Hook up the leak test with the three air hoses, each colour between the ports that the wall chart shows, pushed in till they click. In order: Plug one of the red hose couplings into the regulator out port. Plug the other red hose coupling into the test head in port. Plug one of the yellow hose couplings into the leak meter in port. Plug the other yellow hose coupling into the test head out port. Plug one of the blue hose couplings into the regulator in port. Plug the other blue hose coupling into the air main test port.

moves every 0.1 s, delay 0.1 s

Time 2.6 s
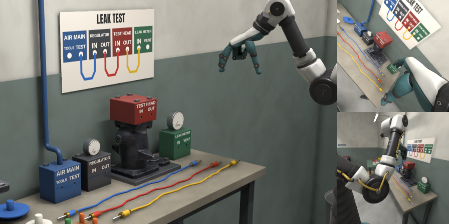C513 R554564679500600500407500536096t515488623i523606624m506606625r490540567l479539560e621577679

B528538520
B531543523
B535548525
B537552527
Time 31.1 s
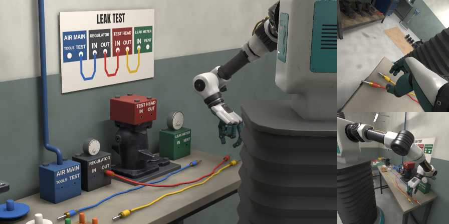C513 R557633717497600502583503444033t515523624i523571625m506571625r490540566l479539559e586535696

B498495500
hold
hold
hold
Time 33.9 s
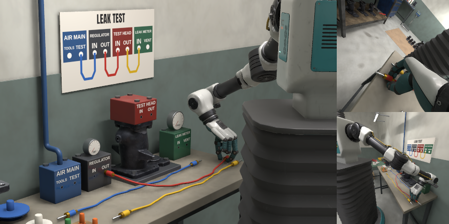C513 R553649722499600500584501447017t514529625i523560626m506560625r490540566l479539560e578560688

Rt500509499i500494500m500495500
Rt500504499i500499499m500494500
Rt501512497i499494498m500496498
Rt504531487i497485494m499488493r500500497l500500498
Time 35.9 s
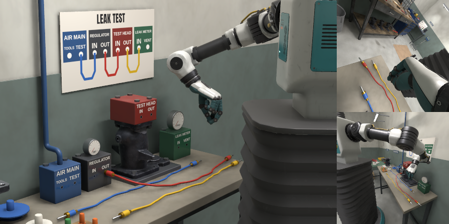C513 R534610701498599489599501489000t513549621i522544622m506553624r490542556l478542551e578530699

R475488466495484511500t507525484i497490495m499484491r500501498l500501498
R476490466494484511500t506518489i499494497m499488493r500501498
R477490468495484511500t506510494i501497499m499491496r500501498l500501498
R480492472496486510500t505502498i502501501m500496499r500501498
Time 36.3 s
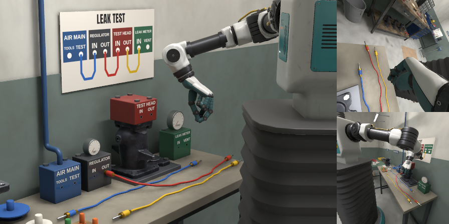C513 R524605687487597479598515511000t513550620i523545623m503551624r490543554l478543549e578533698

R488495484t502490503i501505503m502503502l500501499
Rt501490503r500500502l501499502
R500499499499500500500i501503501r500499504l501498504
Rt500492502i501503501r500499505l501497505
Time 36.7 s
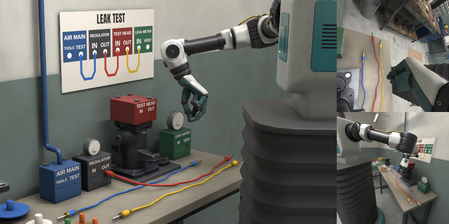C513 R520604682483595476595523520000t515547619i525548625m505551624r490543554l478543549e578535698

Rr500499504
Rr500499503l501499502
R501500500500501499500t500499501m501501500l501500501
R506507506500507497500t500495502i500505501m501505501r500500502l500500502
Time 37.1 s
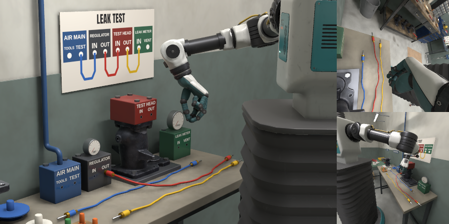C513 R520604682483595475595523520000t515540621i526551626m505553625r490542559l479540554e578535698

R513515515501514495500t500487502i501514501m501513501r499500503l501498503
R522525525502523492500t500483502i500518501m500517501r499500504l501498504
R529531533502529490500i501516500m500513500r500500502
R536536536503533488500i498508499r500500502l500500502
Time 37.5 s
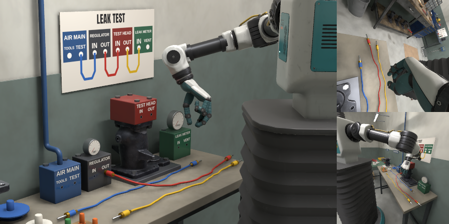C513 R526612689485597480599514498025t515527624i526566627m506567626r490541563l479539557e580535698

R541536538504535488500r500500502
R545535536506536489500t500500501i497500498m501500499l500500501
R546532535507535491500t500501500i499500499r500499501l500500501
R542526529507530492500t500501500r500499501
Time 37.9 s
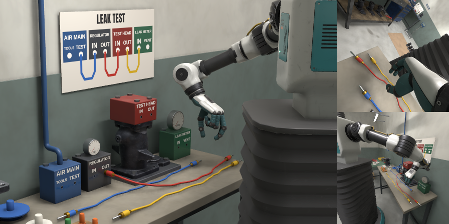C513 R542627705494599491588501452033t515523625i524570625m506571625r490541565l479539559e585541696

R536520523506525494500
R525513515504518496500
R517507510503512497500
R508502504
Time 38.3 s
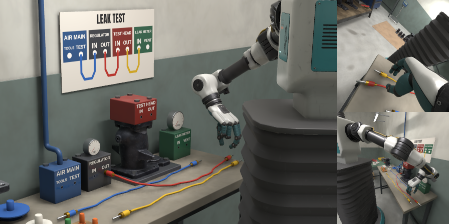C513 R556635715500600498568499427032t515523624i524571625m507570625r490540566l478539559e588544695

R502499500
R499498498501500500500
hold
hold
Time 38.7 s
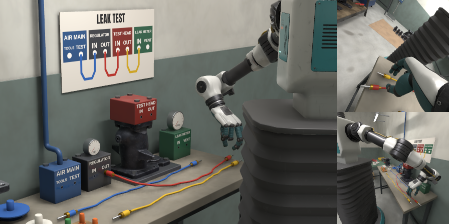C513 R557636716500600500566499425032t515523624i524571625m507570625r490540566l478539559e588544695

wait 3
R500497498
hold
R500497498
hold
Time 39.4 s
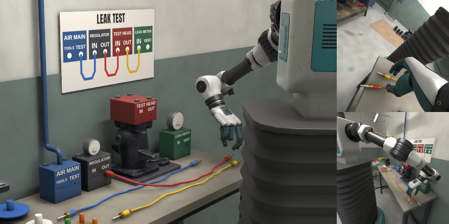C513 R557635716500600500566500425032t515523624i524571625m507570625r490540566l478539559e588544695

hold
B499500501
B495497505
B487493513
B478487523
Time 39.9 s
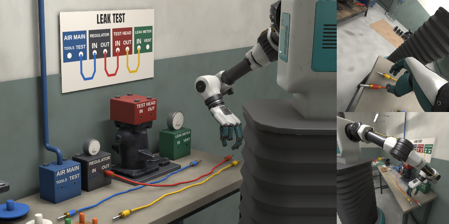C513 R556635716501600500567499426032t515523624i524571625m507570625r490540566l478539559e589544696

B471483530
B468481533
B466481534
B469482532
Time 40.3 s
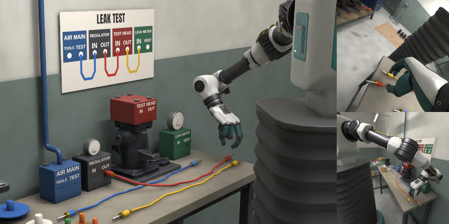C513 R556636721500600500574499432032t515523624i524571625m507570625r490540566l478539559e590544704

B473485528
R498497497 B481489521
B489494512
hold
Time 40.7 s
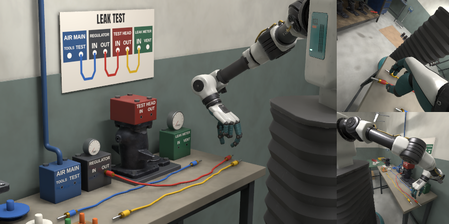C513 R556635724500600500578500437032t515523624i524571625m507570625r490540566l478539559e590544709

hold
hold
hold
hold
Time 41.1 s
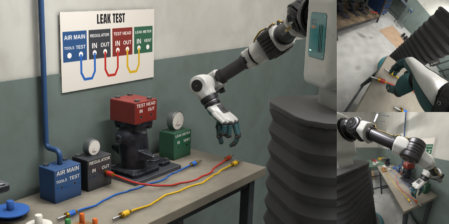C513 R555635723501600500578500437032t515523624i524571625m507570625r490540566l478539559e590544709

hold
hold
hold
hold
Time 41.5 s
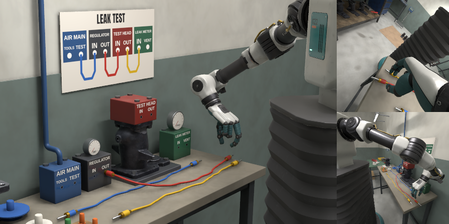C513 R555635724500600500578500437032t515523624i524571625m507570625r490540566l478539559e590544709

R500506497t500504500i500499500m500499500
R501515497t501512497i499495499m499495498r500500498l501501498
R501524496500499501500t501505499i499498500m500498500r501500500l501500500
R500526496t500497501i500500501m500501501r500500501l500500501
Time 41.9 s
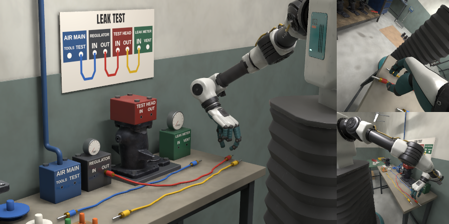C513 R555641724500600500578500438021t516532623i523567625m506567624r490540565l479539558e590551706

R500524496
R500517497
R500509498t500498500
R500503499
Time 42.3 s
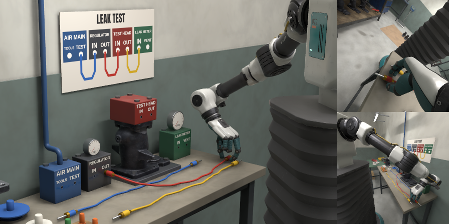C513 R555649723500600500578500438030t515525625i524569626m506570625r490540566l478539560e588559702

hold
Rt500499500
Ri500500499
hold
R500499499501500500500
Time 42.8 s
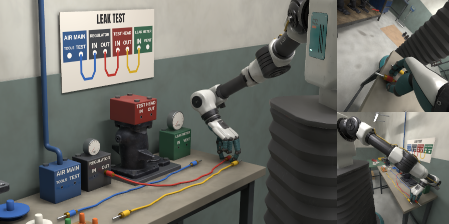C513 R555649723500600500578500438030t515525624i524569625m506570625r490540566l478539560e587559702

hold
hold
R500499499t500504500i500497500m500495500
hold
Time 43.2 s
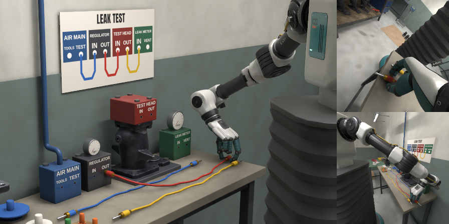C513 R555649723500600500579500438030t515525624i524569625m506570625r490540566l478539560e588559702

Rt500505500i500497501m500495500
Rt500505500i500497501m500495500
Rt500505500i500496500m500495500
Rt500505500i500494500m500495500
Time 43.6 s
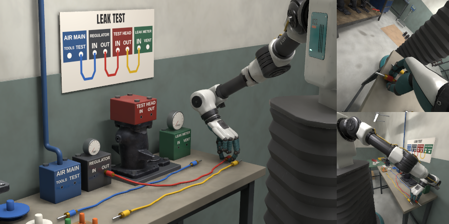C513 R555649723500600501579501438021t515529625i524565626m506563625r490540566l478539560e588559702

Rt500505500i500494500m500495500
Rt500506500i500494500m500495500
Rt500507500i500494500m500495500
Rt500502499i500493499m500500499
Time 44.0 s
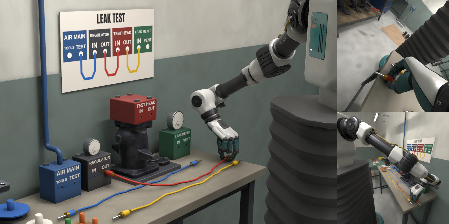C513 R555649723500600501579501438012t515531625i524559626m506558626r490540566l478539560e588558702

Rt502519494i498492497m499492496r500500499l501500499
Rt504537482i496484492m499484490r500500497l501500497
Rt508550470i495478488m498477487
Ri496476488m497477487r500500497l501500497
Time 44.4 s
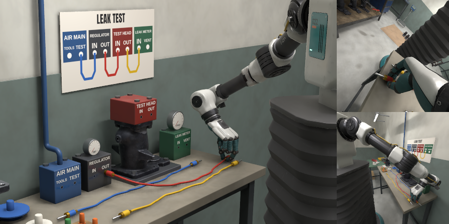C513 R555649723500600501579501438009t515533625i523556625m510556625r490540564l479539558e588559702

Rm495478487r500500497l501500497
Rt508548471m497477486
Ri496475488m498476486r500500497l500500498
Ri496475487r500500497l500500498
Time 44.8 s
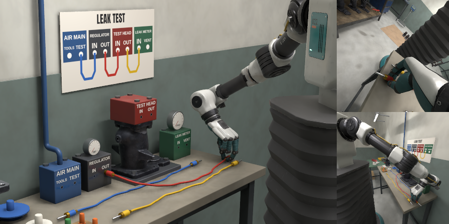C513 R555649723500600501579501438008t514534624i522557625m506556625r490540561l479539555e587559702

hold
Rt508549470i495475487r500501497l500501498
hold
hold
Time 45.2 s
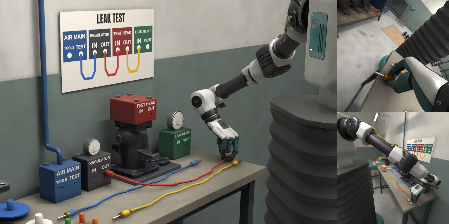C513 R555649723500600500578500438008t515534624i524557625m507556625r490541558l479540552e587559702

R500491499
R500481498r500501499l500501499
R497467497499498498500
R495458495498495496500
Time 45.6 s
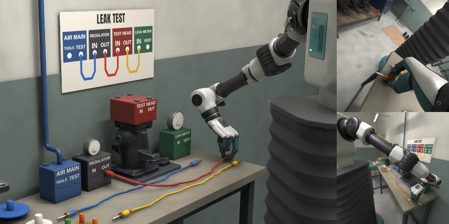C513 R555645723500600500579500438008t515534624i523557626m507556625r490541557l478541551e589553705

R490449491498491495500i495474487r499501499l500501500
R487446488498488494500
R482447482498485494500
R478451477497484496500
